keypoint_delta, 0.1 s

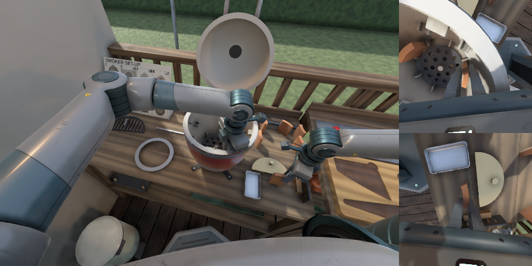R 358 636 258, 0 100 0, 52 0 85, 14. L 109 555 323, 0 100 -1, 33 -1 -94, 20. Base. Head -9 52. Camera 722, 0 79 61, 100 0 0

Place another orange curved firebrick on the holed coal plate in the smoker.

R496447513507500513492500490 L488448507500500502500500502 B500500500 E501500
